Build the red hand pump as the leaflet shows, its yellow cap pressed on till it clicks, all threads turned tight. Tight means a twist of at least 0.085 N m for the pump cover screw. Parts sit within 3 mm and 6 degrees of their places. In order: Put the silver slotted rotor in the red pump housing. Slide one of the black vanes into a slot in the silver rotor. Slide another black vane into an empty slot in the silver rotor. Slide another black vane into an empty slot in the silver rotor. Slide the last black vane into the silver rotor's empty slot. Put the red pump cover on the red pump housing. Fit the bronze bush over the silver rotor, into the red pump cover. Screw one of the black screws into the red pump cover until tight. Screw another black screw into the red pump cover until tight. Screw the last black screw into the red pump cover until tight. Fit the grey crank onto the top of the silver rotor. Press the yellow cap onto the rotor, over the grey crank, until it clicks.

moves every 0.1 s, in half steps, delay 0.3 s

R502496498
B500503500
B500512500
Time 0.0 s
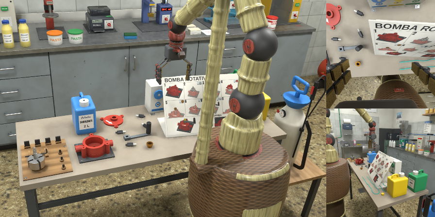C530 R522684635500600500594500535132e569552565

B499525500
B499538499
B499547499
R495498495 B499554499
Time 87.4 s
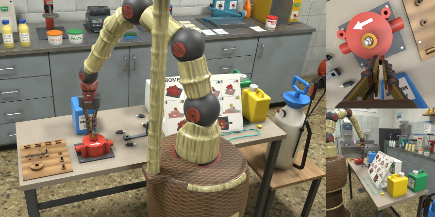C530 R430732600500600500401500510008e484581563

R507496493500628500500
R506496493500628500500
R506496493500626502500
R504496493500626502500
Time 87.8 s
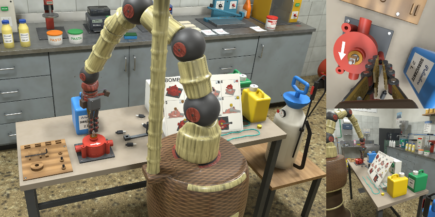C530 R431732600500600500435500576008e485580562

R504496493500626500500
R502496492500626500500
R499496494500626500500
R499496494500628502500
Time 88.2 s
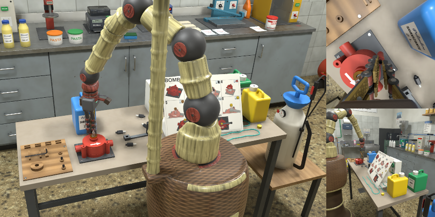C530 R431732598500600501528500596008e485580562

R499496496500628502500
R498496498500626502500
R498496498500626502500
R498496500500626502500
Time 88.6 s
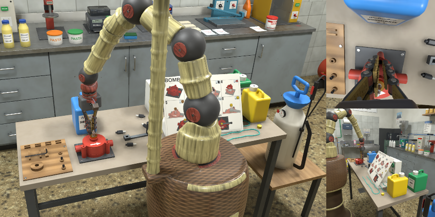C530 R430733597500600501591499541008e484580561

R498496502500628502500
R500496502500628500500
R500496502500628500500
R501496504500626502500
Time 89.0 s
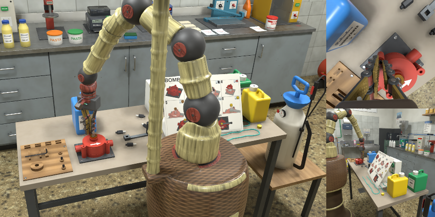C530 R429733597500600501590500456008e484580561

R503496505500618502510
R504496503500578500508
R504496501500534500500
hold
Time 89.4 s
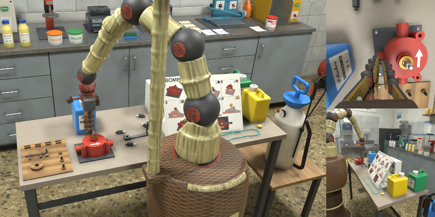C530 R429733598500600500524500403008e484581562

R502496498
hold
R500496498
hold
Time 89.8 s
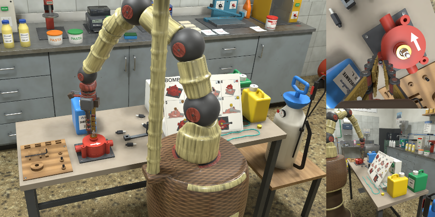C530 R429732599500600500489500401014e484581562

hold
R503496496500452500500
R503496495500404500500
R504496493500376500500
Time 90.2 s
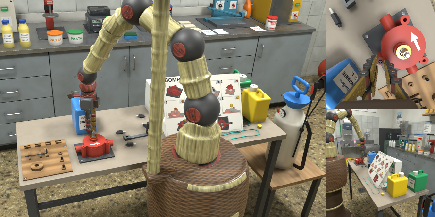C530 R429732599500600500489500401016e484581562

R506496493500374500500
R507496493500374500500
R509496496500374500500
R509496496500374500500
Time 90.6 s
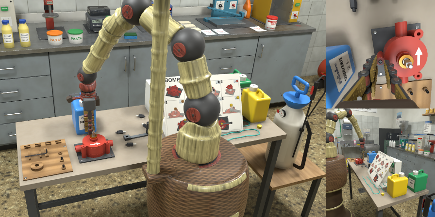C530 R429732598500600500540500408016e484581562

R509496498500374500500
R508496500500374500500
R508496502500374500500
R508496502500374500500
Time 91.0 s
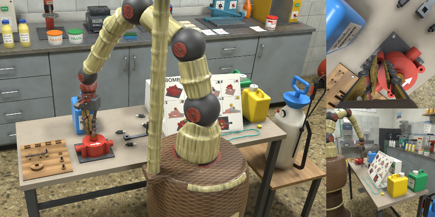C530 R430732597500600500596500471016e484580561

R506496501500374500500
R505496503500374500500
R505496505500374500500
R505496505500374500500
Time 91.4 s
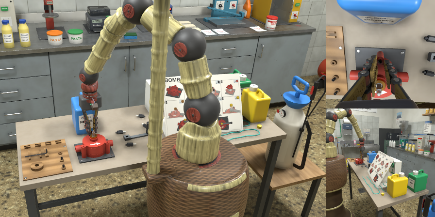C530 R431732597500600500584500555016e485580562

R503496505502374500500
R501498504502374500500
R499498504500374500500
R499496504500374498500
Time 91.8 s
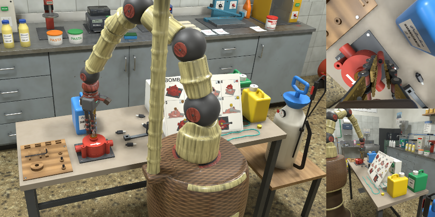C530 R432732599500600500512500599016e485580562

R497496504500374500500
R498496502500374500500
R498496500500374500500
R498496500500374500500
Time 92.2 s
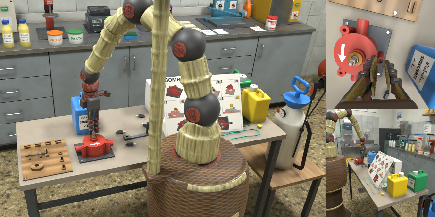C530 R431732600500600500432500574016e485581563

R496498497500382500484
R498498498500422500500
R500498498
hold
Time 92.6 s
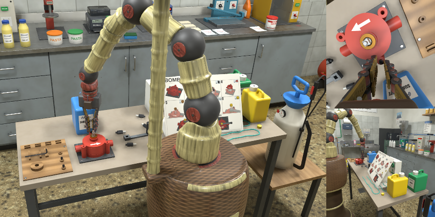C530 R430732600500600500400500496016e484581563

hold
hold
hold
hold
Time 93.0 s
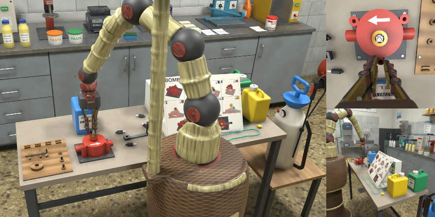C530 R430733600501600500407501462012e484581563

hold
hold
hold
R504496499500498500500
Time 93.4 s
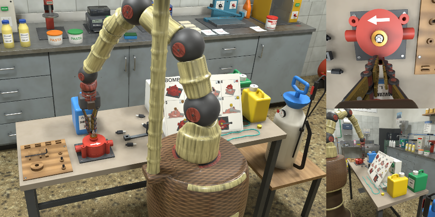C530 R429733600500600500407500462008e484581563

hold
hold
R506496499502548500500
R508496500502596500500
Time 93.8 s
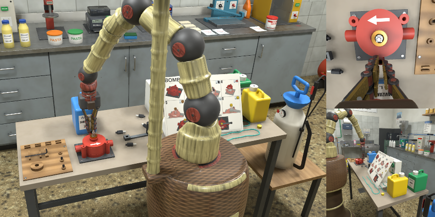C530 R429733600500600500407500462008e484581563

R511496498500624500500
R511496498500626500500
R509496496500626500500
R509496496500626500500
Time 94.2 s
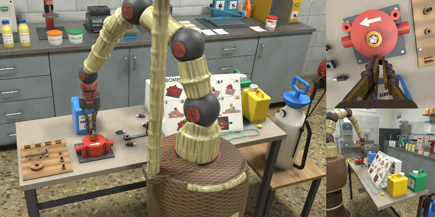C530 R430733600500600501400500492008e484581563

R509496494500626500500
R507496493500626500500
R506496493500626500500
R506496493500626500500
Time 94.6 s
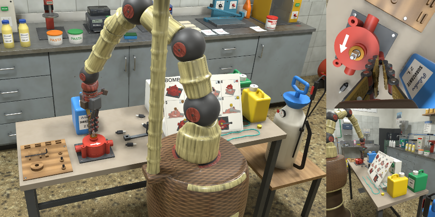C530 R431733600500600500429500570008e485581563

R504496493500626502500
R504496493500626502500
R502496492500626502500
R499496494500626500500
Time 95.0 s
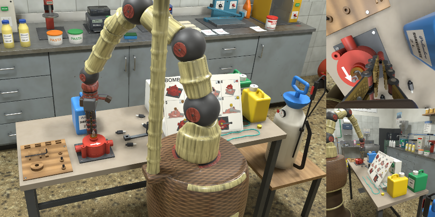C530 R431733599500600501508499600008e485580562

R499496494500626500500
R499496496500626502500
R498496498500626502500
R498496498500626502500
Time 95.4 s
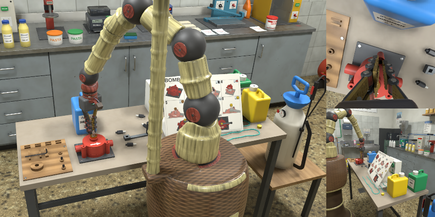C530 R431733598500600501581499558008e485580561

R498496500500626502500
R498496502500626502500
R500496502500626502500
R499496504500626500500
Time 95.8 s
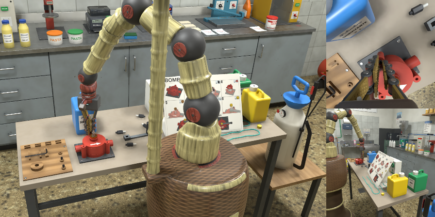C530 R430733597500600501597500475008e484581561

R501496504500626500500
R501496504500618500510
R504496503500578500508
hold
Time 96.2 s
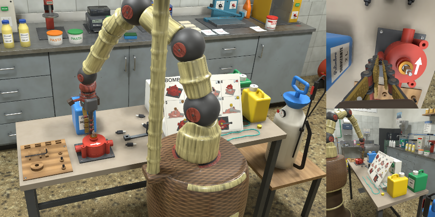C530 R429733598500600500544500410008e484581562

R502496498502506500500
hold
hold
hold
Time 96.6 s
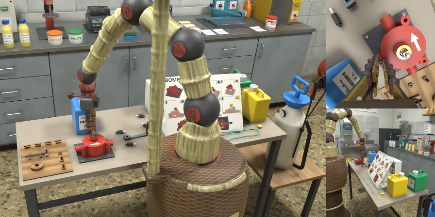C530 R429733599501600500489500401013e484581562

hold
R503496496500450500500
R503496495500402500500
R506496493500376500500
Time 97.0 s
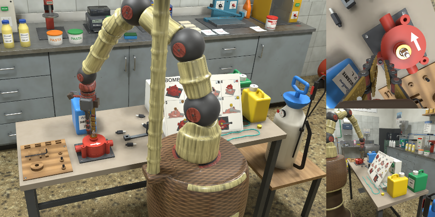C530 R429733599501600501489501401016e483581562

R507496493500374500500
R507496493500372500500
R507496495498372500500
R507496497500372498500
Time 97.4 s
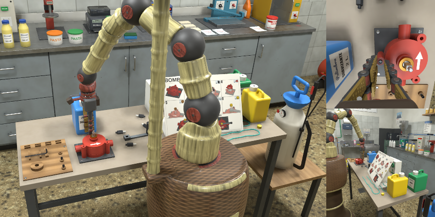C530 R429733598500600501550500413016e484581562

R509496498500374500500
R509496498500374500500
R510496500500374500500
R507496504500372500500
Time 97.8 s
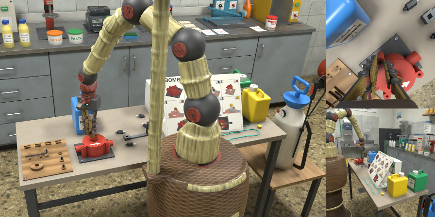C530 R430733597500600501599500484016e484581561

R507496504500372498500
R505496503500372498500
R504496503500372500500
R503496505500374500500
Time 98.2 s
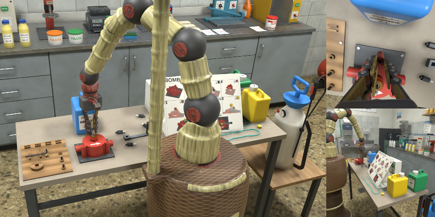C530 R431733598500600500576500565016e485580562

R503496505500374500500
R501496504500372500500
R499496504500372500500
R499496504500372500500
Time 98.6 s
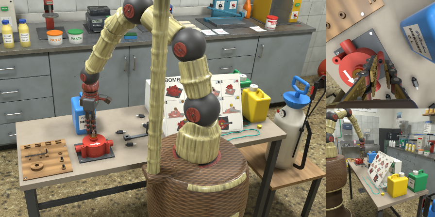C530 R432733599500600500499500600016e485580562

R499498504500374500500
R498498502500374500500
R498496500500374500500
R496496497502372500500
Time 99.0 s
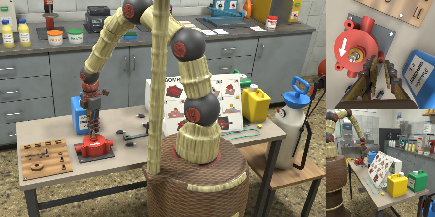C530 R431732600500600500429500571016e485581563

R496496497502380500484
R498498498500422500500
R502498498500466500500
hold
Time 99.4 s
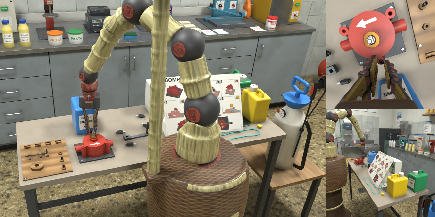C530 R430733600500600500402500480016e484581563

hold
hold
hold
hold
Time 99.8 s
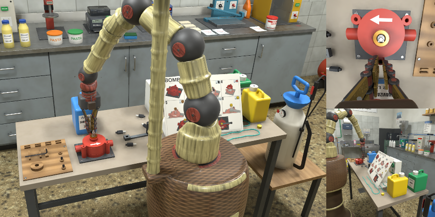C530 R429733600500600500410500457009e484581563

hold
hold
R506496499500548500500
R508496500500594500500
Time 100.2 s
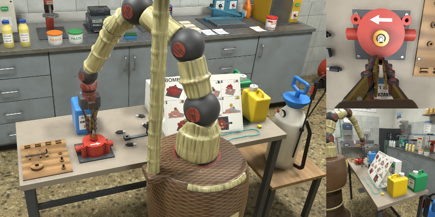C530 R429733600500600500410500457008e484581563

R510496500500620500500
R511496498500620500500
R509496498500622500500
R509496496500622500500
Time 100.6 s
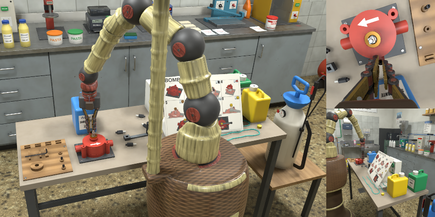C530 R430733600500600500400500496008e484581563

R509496496500622500500
R507496493500620500500
R507496493500620502500
R506496493500622502500
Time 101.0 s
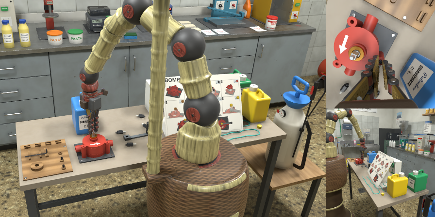C530 R431733600500600501423500564008e485581563

R504496493500622500500
R504496493498622500500
R501496494500620500500
R501496494500620502500
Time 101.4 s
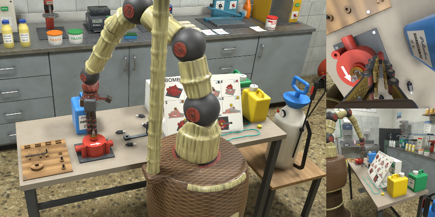C530 R431733599500600501506499600008e485580562

R499496494500622502500
R499496496500622502500
R498496498500622500500
R498496498500622500500
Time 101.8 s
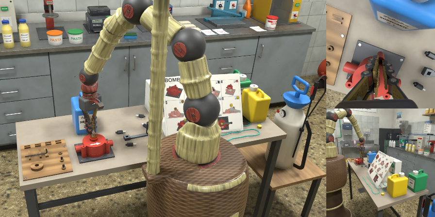C530 R431733598500600501577500563008e485580562

R498496500500622502500
R498496500500620502500
R500496502500610502500
R500496502500598500500
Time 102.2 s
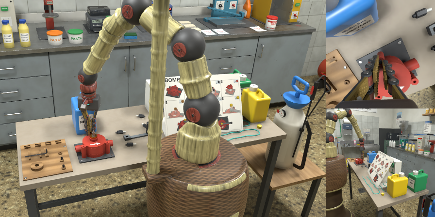C530 R430733597501600500599499484008e484581561

R502496502500582500500
R502496500500570500500
R502496500502552500500
R502496500500536500500
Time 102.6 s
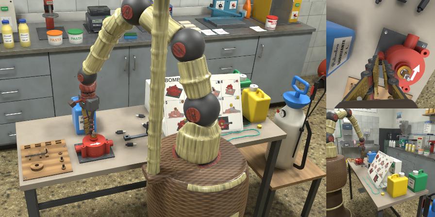C530 R429733598500600500564500423008e484581562

R502496498500520500500
R502496498500508500510
R502496498500502500507
hold
